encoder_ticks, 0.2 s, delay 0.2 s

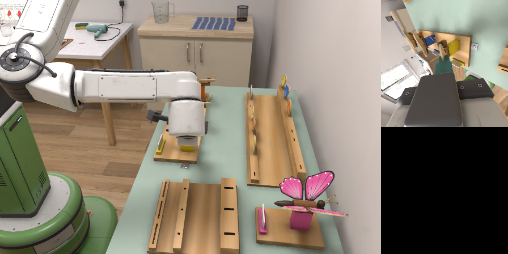R joints 106 62 -105 108 109 -81 6, 609 -184 136, 2 77 -64, -8 -64 -77, 2. Torso joints 604. Base. Camera 630 -910 638, -2 83 -56, 100 2 -2
3253,2754,854,3275,3292,1124,2111,2,604,0,0,2048

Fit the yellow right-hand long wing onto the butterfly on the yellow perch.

3289,2746,845,3303,3270,1155,2116,0,604,0,0,2048
